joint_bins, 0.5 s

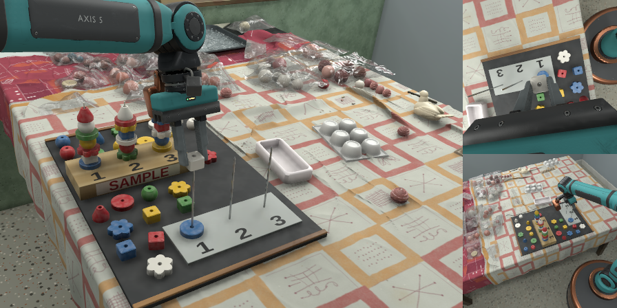R joints -31 -5 109 -19 84 -68, 537 205 191, 7 -33 -94, -98 -22 0, 29. Camera 337 -487 636, 31 80 -52, 94 -33 7

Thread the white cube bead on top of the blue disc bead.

128 133 148 126 104 137 47
